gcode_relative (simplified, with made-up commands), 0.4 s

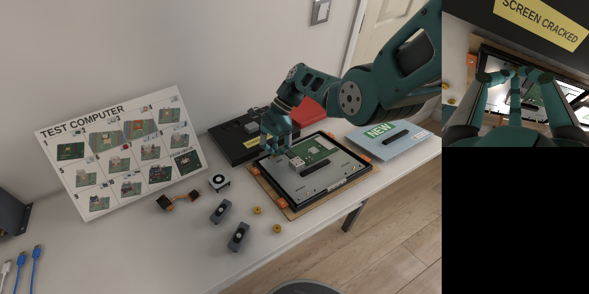R 410 270 54, 0 -1 -100, 65 -76 1, 8, tips 0 -11 152, 12 7 154, -11 7 154. Base. Camera -114 183 559, 65 36 -67, 37 -92 -13

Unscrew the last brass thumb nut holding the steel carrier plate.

G91 G1 X-0.2 Y-0.2 Z0.0 A-0.1 B-0.2 C-47.6 S5.3
M100 (index) -3.3 -1.9 -2.2
M100 (middle) 2.0 -1.1 -2.4
